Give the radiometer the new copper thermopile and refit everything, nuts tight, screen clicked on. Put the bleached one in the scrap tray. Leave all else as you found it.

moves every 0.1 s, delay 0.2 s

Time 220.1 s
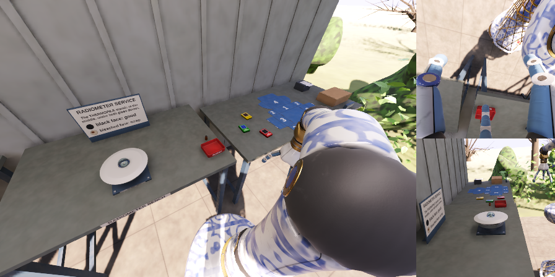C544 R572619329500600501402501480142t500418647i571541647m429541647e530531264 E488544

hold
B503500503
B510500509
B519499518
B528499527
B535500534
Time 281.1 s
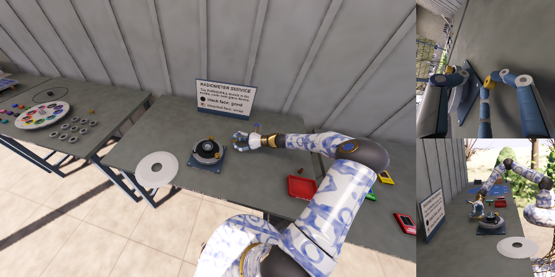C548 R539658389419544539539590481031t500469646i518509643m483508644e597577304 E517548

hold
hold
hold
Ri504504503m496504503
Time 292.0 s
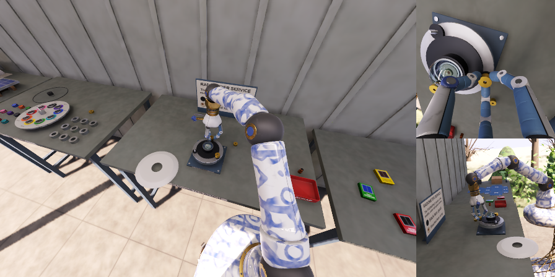C548 R504645386497599489544512589018t500483647i515508646m485509646e537567319 E517548

R501500500502442508500e512506505
R501500500501442507500
R500500500501441507500
R500500500501440508500
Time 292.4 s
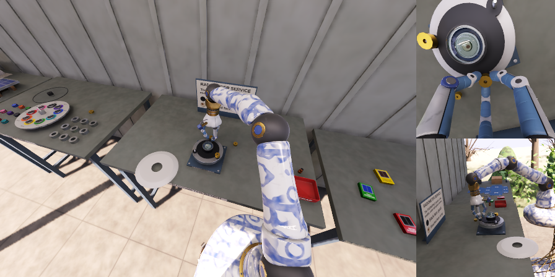C548 R504644386496599488458509590018t500483647i515508647m486509645e541569320 E517548

R500500501501441508500m513490493
R500500501502440508500
R500500500502441508500i483492490m512489493
R500500500501440508500e511509505
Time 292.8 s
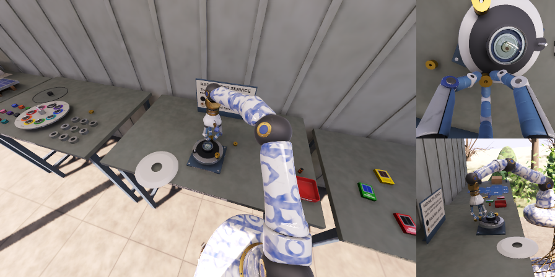C548 R504644386497599488403500524018t500483647i516508647m486509645e545572322 E517548

R500500500501441507500
R500501501501441508500
R499501500501440508500
R499500500501441508500
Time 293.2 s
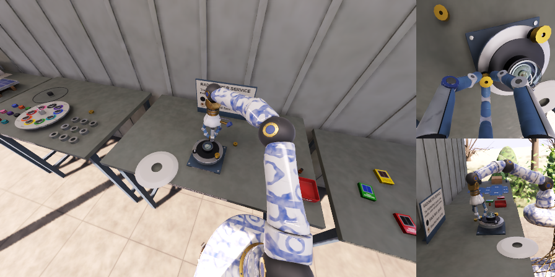C548 R505644386497599488421490439018t500484646i515509647m485509646e549575324 E517548

R499500500502445507500m514487491
R499501500501465504500
R499501499500487502500
hold
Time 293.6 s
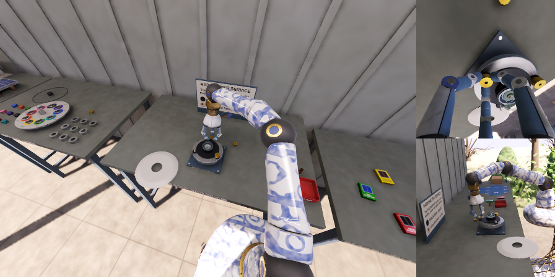C548 R505644386496599489491488401018t500484646i514509647m484509647e551578325 E517548

hold
R499500499499503499500t500509496i488492494m511491494
R499499499499506499500t500503499i496497498m504497498
R499499499499516498500t500499500i500501500m499500500e500501500
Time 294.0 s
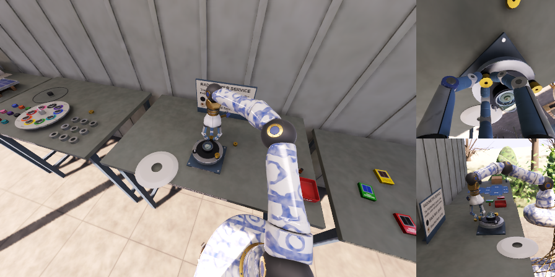C548 R505644386496599489496488401018t500484646i514509646m484509647e552578325 E517548

R499498499499529496500t500499500i501501500m499500500
R499497500499544495500t500499500m498500500
R500496500499554493500t500498499i501502499m498501499
R501497499498558493500t500496500i502502499m496502500
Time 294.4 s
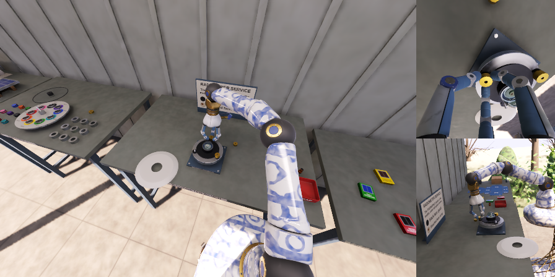C548 R504644385497599488464488407023t500482647i517510647m483510647e551578325 E517548

R500498500498560493500t500496499i502502499m497502500
R500499500498560493500t500498500
R500499500498559492500t500499500i502501500e493496498
R500499500498559492500
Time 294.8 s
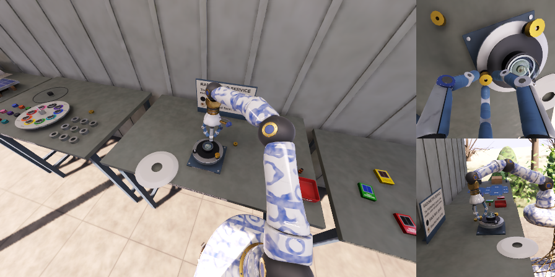C548 R504643386496599489405493469029t500478646i519512646m480511647e548573323 E517548

R500499500498560493500t500499501
R500499500498559493500
R501500500498559492500i500499500
R500500500498560492500
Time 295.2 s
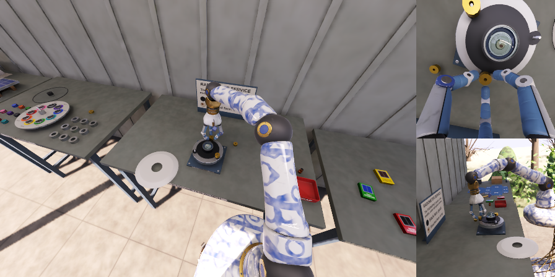C548 R504643386496599488416503554031t500477646i520512646m479512647e545571322 E517548

R500500500499560493500
R500500500499560493500
R500499500498559492500e493497497
R500500500498559492500
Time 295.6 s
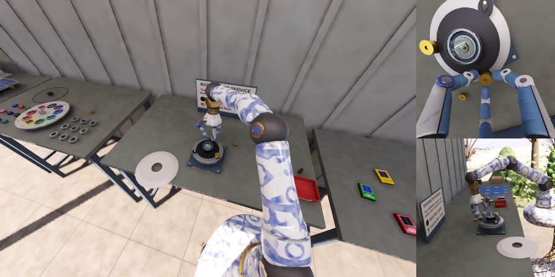C548 R504643386496599488489511599031t500477647i520512646m479512647e540569320 E517548

R500502500498558493500
R500503499499559493500
R500502500499560492500
R500502500498559492500
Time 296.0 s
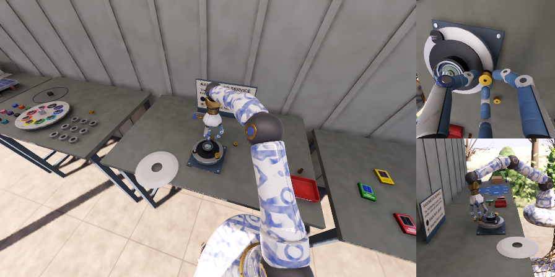C548 R504644386496599488571511570031t500477647i520511646m479512647e537567319 E517548

R500502500498556493500
R501501500499535496500
R501500499500512498500
hold
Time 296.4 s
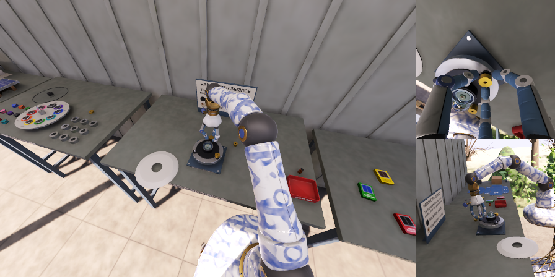C548 R504645386496599488600503495031t500477647i520511646m479512647e532566318 E517548

hold
R499500500500498501500t500503500i498499500m503499500
R499500500500494501500t500506500i493496500m508496500
R500500500501484502500i491495500m509495500
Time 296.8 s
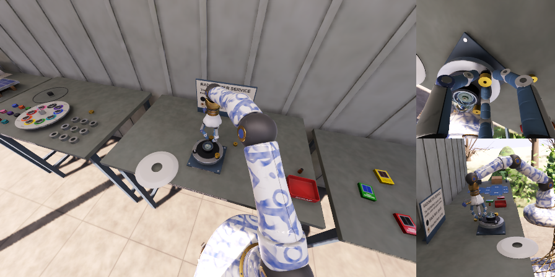C548 R504645385497599488600502491031t500477647i520511646m479512647e531566317 E517548

R501500500501472504500t500506500i496498500m505497500
R501499500501457505500t500502499m503499499
R500500501502446506500t500507496i493495495m509497495e512504504
R500500500502442508500t500511494i487491492m515494492
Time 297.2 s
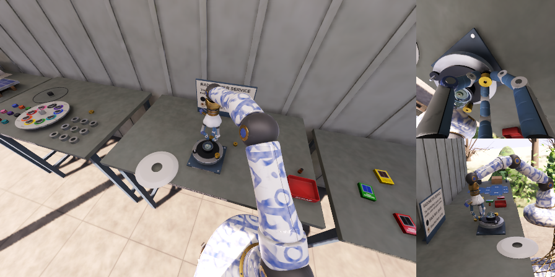C548 R504645386496599488597506522021t500481648i516509647m483508648e533566318 E517548

R500500500501440508500t500514493i484489490m519492489
R500499500501440507500i485490491m518494491
R500499500502440508500
R500499500502441508500
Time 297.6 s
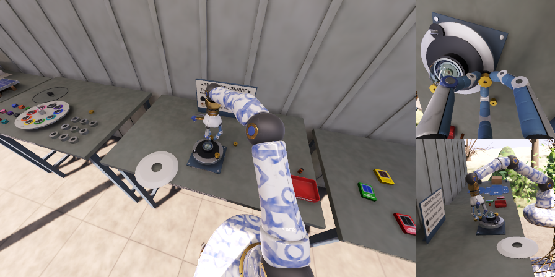C548 R504645385497599488554512583019t500482646i515509646m484507646e537568319 E517548

R500499500501440508500i485490491m517495492
R500499501501440508500
R499499500501441508500
R499500500502441508500
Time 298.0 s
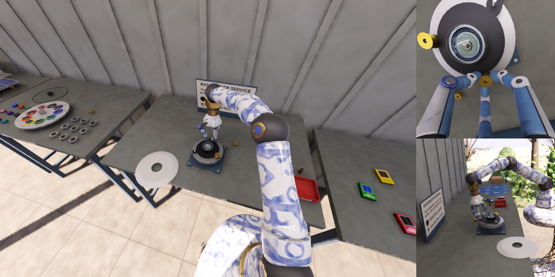C548 R505645386497599488458509590018t500483646i515508647m485507646e541569320 E517548

R499500500502440508500i483490490e511508505
R499499499501440508500
R500500499501441507500
R499500499502441507500t500512495i482489489m515494493
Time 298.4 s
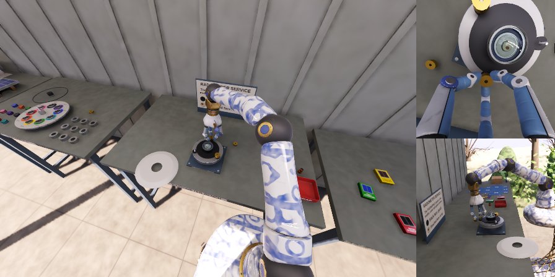C548 R504644386496599489403499524018t500483646i516508647m486508645e545572322 E517548

R500500499501440508500
R500500499501440508500
R500500499501440508500
R500500499501441507500e508510504
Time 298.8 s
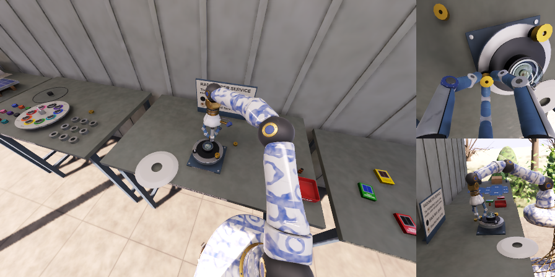C548 R505644386496599488421490440018t500484646i516509647m486509646e548575323 E517548

R500500499501445507500
R500500499501465505500
Rt500510495i482488488m517493491
R500500499500498500500
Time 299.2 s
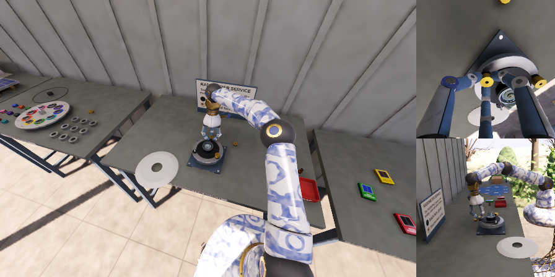C548 R504644386496599488485488402018t500484646i516509647m485509647e551578325 E517548

hold
Rt500507497i487491492m513495494
R501499499499502500500t500503499i495497498m505498498
R501499499499506499500t500499500i501500500m499500500
R500498499499516498500t500499500i501501500m499501500
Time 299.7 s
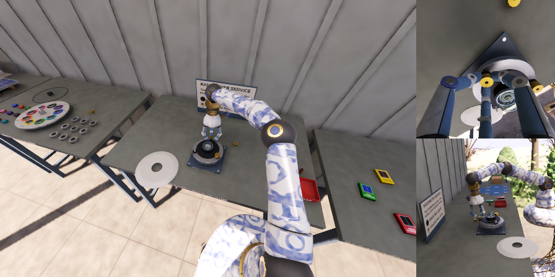C548 R504644386496599489496489401018t500484645i515509647m485509647e552578325 E517548

R500497499499529496500t500499500i501501500m499501500
R501497500499543495500t500499500i501502500m498501500
R501497500498553493500t500497500i503502500m497502500
R500497500498558493500i503502499e494495498
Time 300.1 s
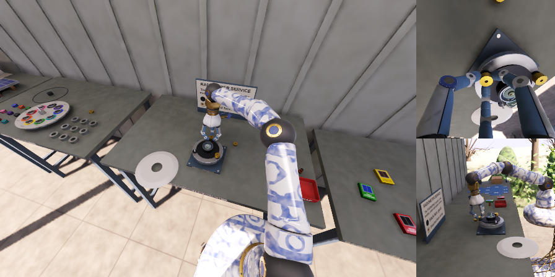C548 R504644386497599488472488405023t500481646i518510647m484510647e551577325 E517548

R499497500498559493500t500498499
R501499500498560493500t500499500m498501500
R500499500498559492500
R500499500498559492500t500498501i500499500
